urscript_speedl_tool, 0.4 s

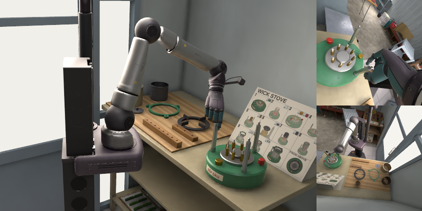R 277 580 1283, 0 100 0, -12 0 -99, 15, tips 13 26 124, 22 66 126, 6 45 67, -10 42 58, -22 40 53. Base. Camera 776, 2 37 93, 100 -6 0

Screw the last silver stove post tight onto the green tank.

speedl(in_tool([0.001, 0.001, 0.001, -0.01, -0.01, -2.01]), a=5)
rq_move(218)
set_thumb([0.001, 0.003, 0.000])
set_index([-0.007, -0.001, 0.000])
set_middle([0.000, -0.003, 0.010])
set_ring([0.000, -0.001, 0.008])
set_little([-0.001, -0.001, 0.006])
set_base([0.000, 0.000, 0.000])
